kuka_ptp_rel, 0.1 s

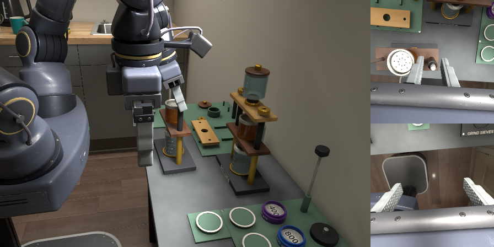R joints -46 -13 -48 118 -31 73 9, 303 -322 272, 0 0 -100, 0 -100 0, 110. L joints -44 38 1 104 -43 45 73, 426 -58 204, 35 0 -94, -2 -100 0, 30. Torso joints 530. Base. Camera 276 -711 503, 22 86 -47, 97 -22 4

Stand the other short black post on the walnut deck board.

R: PTP_REL {A1 -0.01, A2 0.10, A3 -0.10, A4 -0.06, A5 0.06, A6 -0.05, A7 -0.09}
L: PTP_REL {A1 1.26, A2 -1.54, A3 0.52, A4 -1.63, A5 1.27, A6 2.23, A7 -3.13}
